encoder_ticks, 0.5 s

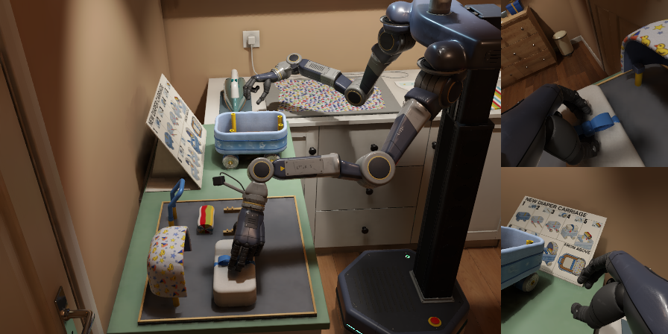R joints 56 35 -22 65 79 -68 -48, 582 -392 127, 40 50 -77, 86 7 50, 30, tips 15 24 124, 24 69 125, 7 69 125, -10 40 66, -22 39 60. L joints 35 60 -48 43 3 -74 96, 656 498 83, 31 0 -95, 1 -100 0, 42, tips 15 -18 124, 24 -75 126, 6 -75 125, -10 -41 66, -21 -39 59. Torso joints 618. Base. Camera 603 1476 973, 0 -85 -53, -100 2 -3
2685,2450,1802,2787,2950,1271,1501,30,15,24,124,24,69,125,7,69,125,-10,40,66,-22,39,60,2451,2728,1506,2532,2078,1208,3146,42,15,-18,124,24,-75,126,6,-75,125,-10,-41,66,-21,-39,59,618,0,0,2048

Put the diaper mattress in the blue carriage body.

2684,2450,1802,2786,2950,1272,1501,30,15,24,125,23,69,126,7,69,125,-10,40,65,-22,40,60,2451,2727,1506,2531,2078,1209,3146,31,15,-24,124,24,-67,125,7,-71,125,-10,-41,67,-21,-39,60,618,0,0,2048
